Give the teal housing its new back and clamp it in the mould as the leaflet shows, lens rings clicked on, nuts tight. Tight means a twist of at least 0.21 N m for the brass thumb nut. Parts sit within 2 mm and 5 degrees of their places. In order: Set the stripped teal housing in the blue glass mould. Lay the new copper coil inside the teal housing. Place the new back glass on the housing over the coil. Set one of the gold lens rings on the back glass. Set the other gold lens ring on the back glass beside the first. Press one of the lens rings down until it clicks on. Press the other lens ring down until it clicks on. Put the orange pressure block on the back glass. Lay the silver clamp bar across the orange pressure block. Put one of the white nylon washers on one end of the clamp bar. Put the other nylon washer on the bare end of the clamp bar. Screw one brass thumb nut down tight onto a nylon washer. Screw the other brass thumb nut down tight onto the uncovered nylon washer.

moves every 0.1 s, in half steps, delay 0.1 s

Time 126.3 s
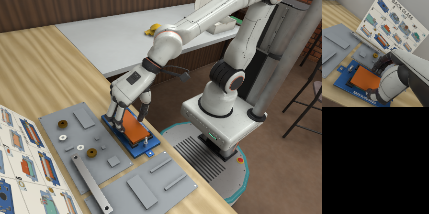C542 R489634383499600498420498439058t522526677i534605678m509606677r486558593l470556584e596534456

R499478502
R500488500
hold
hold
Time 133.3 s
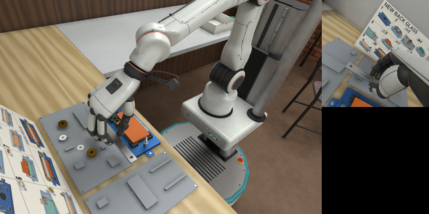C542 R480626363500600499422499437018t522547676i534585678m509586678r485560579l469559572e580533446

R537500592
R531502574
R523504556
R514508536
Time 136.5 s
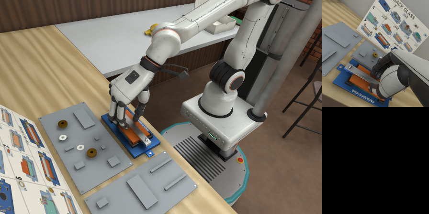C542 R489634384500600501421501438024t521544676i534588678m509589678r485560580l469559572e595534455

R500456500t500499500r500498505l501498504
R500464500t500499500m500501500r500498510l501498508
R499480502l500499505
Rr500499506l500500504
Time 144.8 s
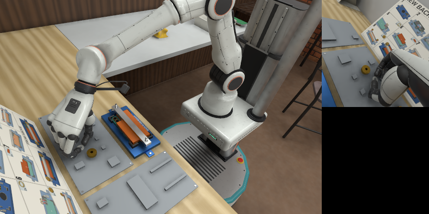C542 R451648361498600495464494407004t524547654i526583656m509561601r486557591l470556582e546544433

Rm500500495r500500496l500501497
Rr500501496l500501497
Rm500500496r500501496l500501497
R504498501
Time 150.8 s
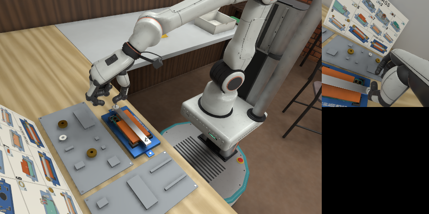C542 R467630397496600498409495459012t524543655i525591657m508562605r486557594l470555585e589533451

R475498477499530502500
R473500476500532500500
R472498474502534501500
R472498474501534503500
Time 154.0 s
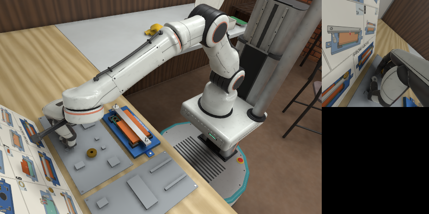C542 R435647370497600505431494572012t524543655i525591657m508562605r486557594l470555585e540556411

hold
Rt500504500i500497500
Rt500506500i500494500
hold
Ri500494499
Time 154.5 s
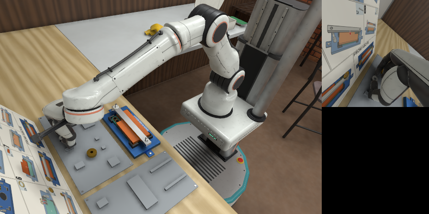C542 R435647369496600504431494572006t524547655i525587657m508561605r486557594l470555585e540556411

Rt500502500i501494499
Rt500498499i500497498r500500499l500500499
Rt501501498i501497498m500500496r500500496l500501497
Rl501500496
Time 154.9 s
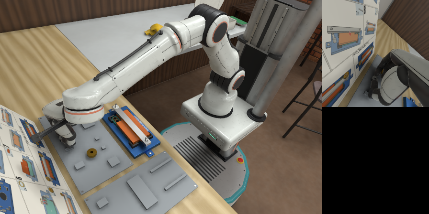C542 R435647369496600504431494572004t524547654i525584656m508561605r486557594l470555584e540556411

Rt501503499i501496499m501500495r500500496l501501496
Rt500502500m501500495r500500496l501501496
Rt500502500r500500496
Ri500497499m500500496r500501496l500501497
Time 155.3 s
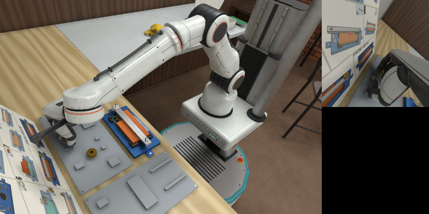C542 R435647370496600504431494572002t525548653i526583656m509561599r486557589l470557579e540556411

Rt500503500m500500496r500501496l500501497
Ri500496499m500501496r500501496l500501497
R501494503r500501497
R501484503t500503499m500501498r499502498
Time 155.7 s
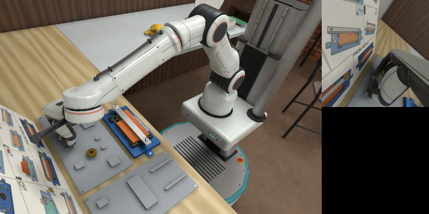C542 R435647369496600504431494572002t524548654i525583656m510562593r486558584l470558575e540556411

R501468503t500502499i500497499
R504456501m500501500
R515450499500492500500m500500501
R530450499500482500500r500500501
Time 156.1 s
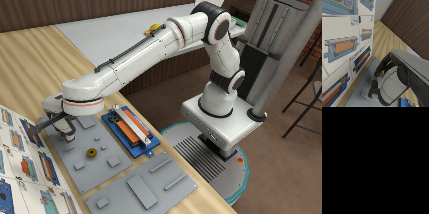C542 R436640370496600504430494571003t524548655i526582657m510563592r485560582l469558575e541555412

R545460500500474500500
R554474499500468500500t500503499
R556488498500466500500i501497498r500501499
R556492498498464499500m500500499
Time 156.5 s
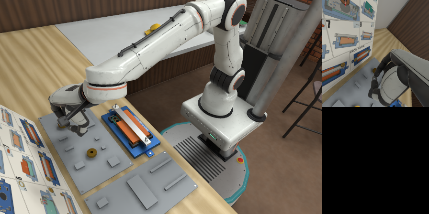C542 R446633369495600504417494555003t524548655i526582657m510563592r486560583l469558575e551546419

R556494500498466499500
R556494500498466499500
R556496498500466500500
R558496499501466498500
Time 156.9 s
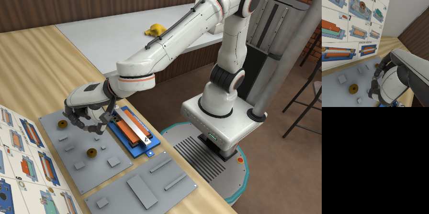C542 R456632368494600502406494534003t524548655i526582656m510563592r486560582l469558574e563539429

R558498501499466497500
R554498499498466499500
R556498500498466499500
R556496500499466497500
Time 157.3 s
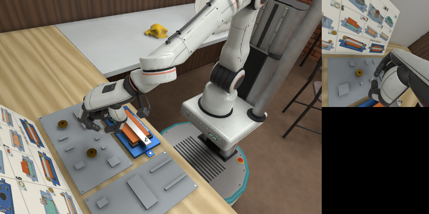C542 R468632368494600501401493509003t524548655i526582656m510563591r486560582l469558574e574535438

R554496499499466497500
R554498499499464497500
R556498500498464499500
R554498499498466499500
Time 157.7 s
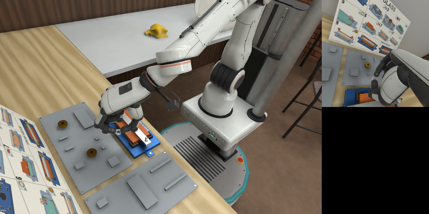C542 R482632367494600500402494479003t524548655i526582656m510563591r486560582l469558574e583533447

R554498499499466497500
R556500500500466496500
R554500499499466497500
R549500500499468497500
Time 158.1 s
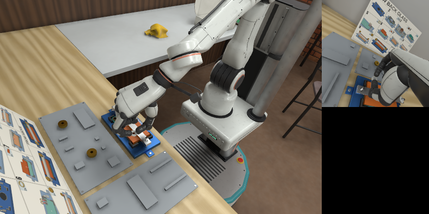C542 R492632367494600499410494458003t524548655i526582656m510563591r486560582l469558574e591533456

R540500501499474497500
R530502501497480497500
R518506498497488497500
R511508500500494496500
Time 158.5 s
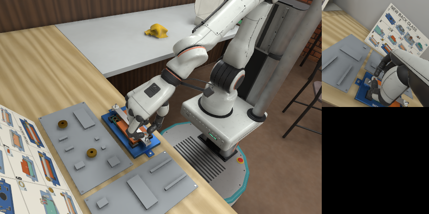C542 R501632367494600497420493440003t524548655i526582656m510563591r486560582l469558574e597534461

R504506500
hold
hold
hold
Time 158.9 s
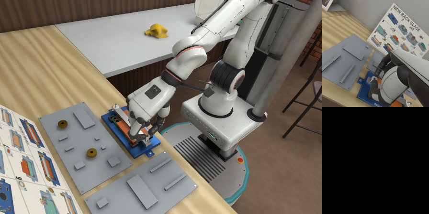C542 R503634366496600497422495438003t524548655i526582656m510563591r486560582l469558574e597534461

R500504500
R498508499499498502500
R500518500
R500524500
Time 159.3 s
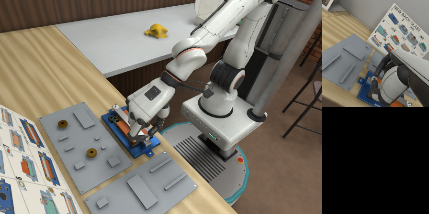C542 R502635366495600497422494437003t524548655i526582656m510563591r486560582l469558574e596534460

R500522500
R499512502
hold
R501500503
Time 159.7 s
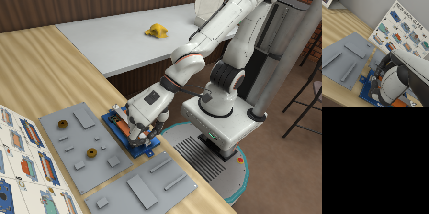C542 R502639366495600497422494437003t524548655i526582656m510563591r486560582l469558574e595534459

hold
hold
Ri500498499
R500498500t500501500i500499500
Rt500499500i500501500
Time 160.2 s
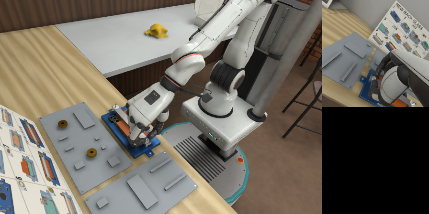C542 R503639366495600497422494437003t524548655i526582656m510563591r486560582l469558574e595534459

Rt500498500
Rt500497500i500502500
R499498502t500497500i500503500
R499494502i499505500m500499505r500499503l500499502
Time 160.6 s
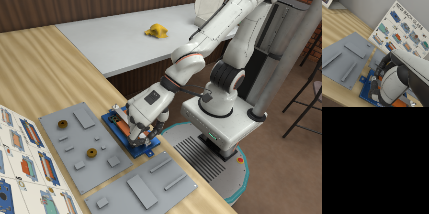C542 R503639366495600497422494437005t524546655i526583656m510563591r486560582l469558574e595534459

R500488500m500499507l500500504
R500476500i499503500m499500509l500499505
R500466500m499500508r500500503l500500504
R499464502m500500503
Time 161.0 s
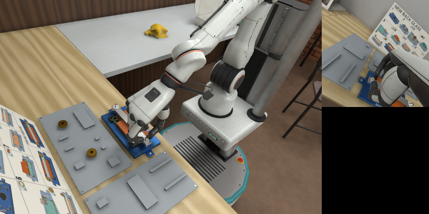C542 R502635366495600496422494437009t524544655i525588657m509562600r486559585l469557579e596534460

R499472502m500500503r500500503l500500502
R500484500m500500503r500500503l501500502
Rr500500503l501500502
Rr500500503l501500502
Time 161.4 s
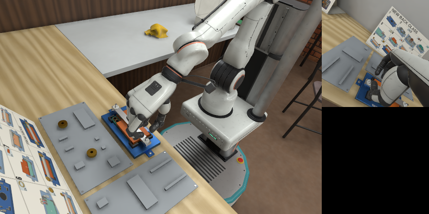C542 R503630366495600496422494437009t524544655i525589657m509561604r486559589l469557582e598535462

Rl500499501
Rr500499502l500499501
Rt501496505i500504506m500500506
Rt500481517i498523519m498506529l501499501
Rt498458522i501544521m497535559r500499501
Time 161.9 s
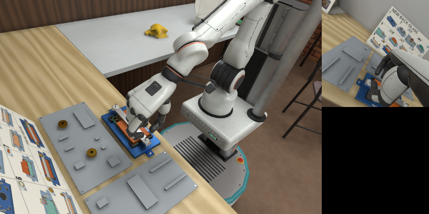C542 R503630366495600497422494437010t524544655i525589657m509561605r486559592l469556584e598535462

Rt499453515i507550511m497569563
Rt499464504i508532501m502578539r500499501
R499498502t499482498i507510499m503545513
Rt498491498i504503499m503524500
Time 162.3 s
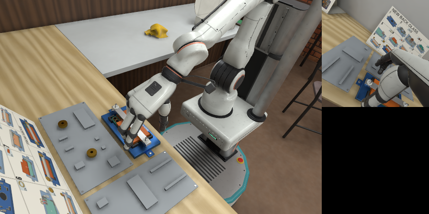C542 R503630366495600497422494437121t523493677i530645678m506626678r486557593l470555584e598535462

hold
Ri501503499
Rt500505502i500495501m500498500
R494498500501494498500t500511502i500488501m500491500
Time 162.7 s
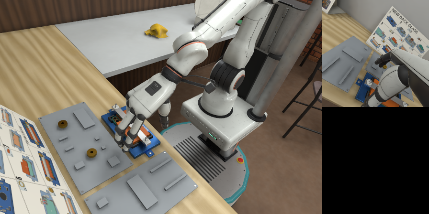C542 R502630366495600496422494437136t521484675i534648677m509649678r486557594l470555584e598535462

R486498497501486498500t500514501i500485501m500489500
R478496496500480500500t500511500i500489500m500489500
R474494494500478500500t500509500i500489500m500489500
R472494495500476500500t500511500i500489500m500489500
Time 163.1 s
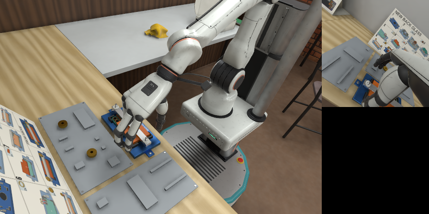C542 R500630365496600497429495430114t521499677i534632678m509637678r486557594l470555584e596534459

R472494494500476500500t500511500i500489500m500488500
R472496494498476499500t500510500i500489500m500488500
R472496494498476499500t500509500i500489500m500488500
R472496494500476500500t500509500i500488500m500488500
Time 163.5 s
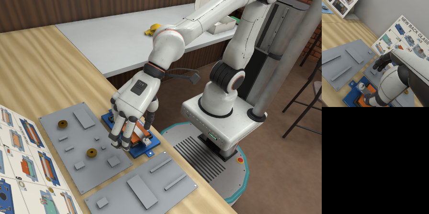C542 R495629364497600497441496420091t521510677i534620678m509624678r486557594l470555584e590533453

R472496494500474500500t500509500i500488500m500488500
R474498494500474500500t500509500i500488500m500487500
R474498496500476500500t500509500i500494500m500487500
R474498494500476500500t500510500i500494500m500494500
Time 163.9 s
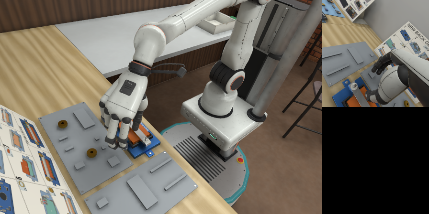C542 R488628362498600497460496409060t521523677i534603678m509606678r486557594l470555584e582533448

R472498494500476500500t500510500m500495500
R472498494500476500500t500503499i500495499m500497499r500500499
R472500494500476500500t500501500i500499500m500498500r500500501
R474500494499476497500t500502500m500499500r500500501
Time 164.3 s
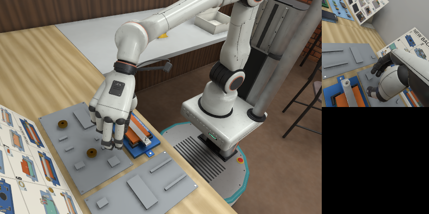C542 R483628361498600497475496403043t521533677i534597678m509598678r486557594l470555584e572534443

R474500494501476498500t500508499i500498500m500497499r500500498l500500498
R474502494500476500500t500502500i500500499m500499500r500500499l501500500
R475502492500476500500i500501500m500501500l500500501
R474504494500476500500t500498500r500500501
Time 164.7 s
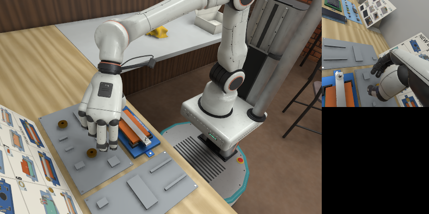C542 R477628359499600497496497400036t521538676i534595678m509595677r486557593l470555583e562537438

R474504494501476498500
R474506494501476498500
R474508494500476500500
R474510494500476500500
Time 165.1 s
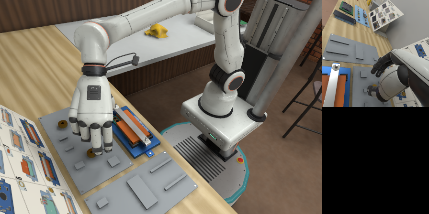C542 R471629357500600498515498401040t521536676i534597678m509597678r486557594l469555585e551542434

R474512494500476500500
R475512492501476498500
R475512492501476498500
R477512493502478501500
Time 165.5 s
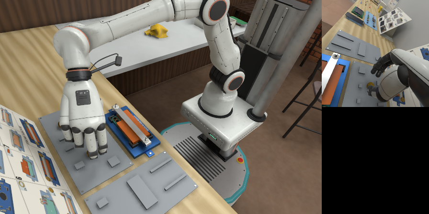C542 R465632356501600498533498406040t521536676i534597678m509597678r486557594l469555585e540548429

R481510495502482501500
R486508497500486500500
R490506498500490500500
hold
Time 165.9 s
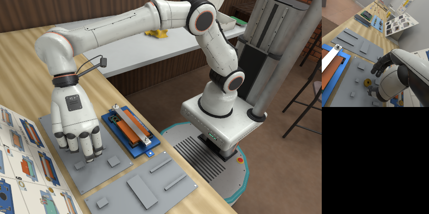C542 R461635354501600499547498411040t521536676i534597678m509597678r486557594l469555585e532555425

R500498500500498500500
hold
hold
R505508504
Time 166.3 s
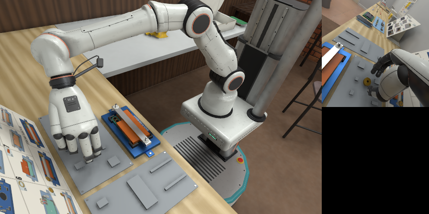C542 R460635354501600499549498413040t521536676i534597678m509597678r486557594l469555585e531557425

R510518506
R510526506
R507528505
R503522503
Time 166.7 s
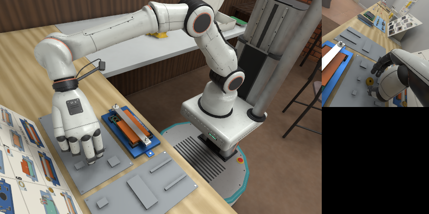C542 R461639355501600499549498413040t521536676i534597678m509597678r486557594l469555585e532556425

R501512503
hold
R502500501
hold
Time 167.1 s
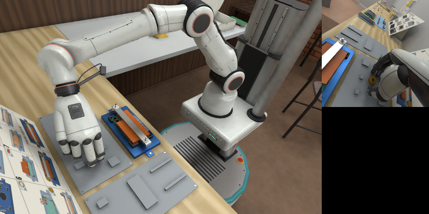C542 R461642355501600499549498413040t521536676i534597678m509597678r486557594l469555585e531556425

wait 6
Rt500504500i500495500m500495500
hold
Rt500504500i500494500m500495500
Rt500503500i500494500m500495500
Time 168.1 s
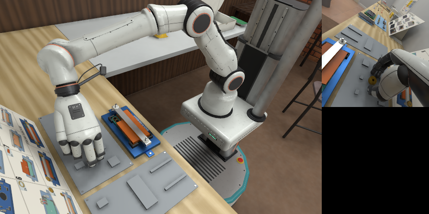C542 R461642355501600499549498413033t521539676i534593678m509593678r486557594l469555585e531556425

Rt500503500i500494500m500495500
Rt500503500i500494500m500495500
Rt500499500i500497500m500495500
Ri500500499m500495500
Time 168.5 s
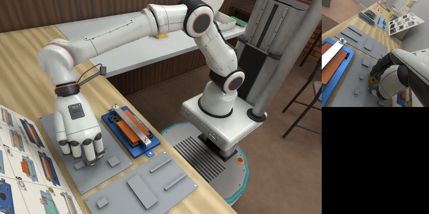C542 R461642355501600499549498413025t522541676i534588678m509588678r486557594l469555585e531556425

R502498501m500495500
Rt500501500i500498500m500499500
Rt500507499i499495500m500498499r500500499l501500498
R501498503t501510498i499494499m500498498r500500496l501501496
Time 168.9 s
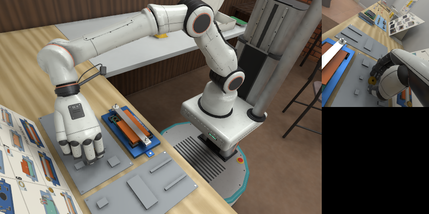C542 R461642355501600499549498413024t521539677i534587678m509583678r486557594l469555585e531556425

hold
Rt501509498m500497498r500500496l501501496
Rt501510498i499495498m500496498r500500496l501501496
Rr500500496
